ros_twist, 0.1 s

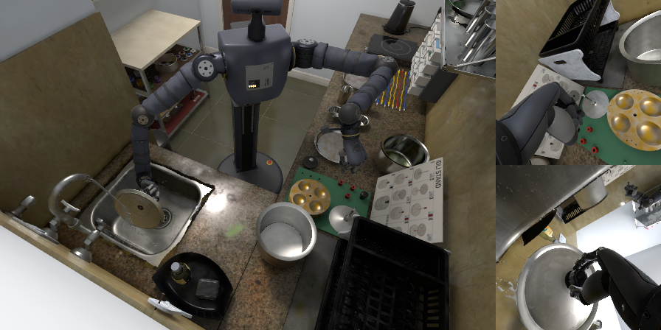R 453 -590 100, 82 -40 41, 36 92 16, 30, tips 15 27 124, 24 70 125, 6 74 125, -10 43 56, -22 42 51. L 585 208 244, 1 0 -100, -100 -9 0, 0, tips 21 -44 80, 17 -47 124, 6 -44 75, -10 -40 66, -22 -39 60. Base. Camera 1012 -303 1028, -56 16 -81, 26 96 1

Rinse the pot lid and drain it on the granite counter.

right_twist: {linear: {x: -0.006, y: -0.014, z: 0.006}, angular: {x: 0.00, y: 0.00, z: 0.00}}
right_gripper: {position: 0.016}
right_thumb: {thumb_x: 0.000, thumb_y: 0.000, thumb_z: 0.000}
right_index: {index_x: 0.000, index_y: 0.000, index_z: 0.000}
right_middle: {middle_x: 0.000, middle_y: 0.000, middle_z: 0.000}
right_ring: {ring_x: 0.000, ring_y: 0.000, ring_z: 0.000}
right_little: {little_x: 0.000, little_y: 0.000, little_z: 0.000}
left_twist: {linear: {x: 0.000, y: 0.000, z: 0.000}, angular: {x: 0.00, y: 0.00, z: 0.00}}
left_gripper: {position: 0.000}
left_thumb: {thumb_x: 0.000, thumb_y: 0.000, thumb_z: 0.000}
left_index: {index_x: 0.000, index_y: 0.000, index_z: 0.000}
left_middle: {middle_x: 0.000, middle_y: 0.000, middle_z: 0.000}
left_ring: {ring_x: 0.000, ring_y: 0.000, ring_z: 0.000}
left_little: {little_x: 0.000, little_y: 0.000, little_z: 0.000}
cmd_vel: {linear: {x: 0.000, y: 0.000}, angular: {z: 0.00}}
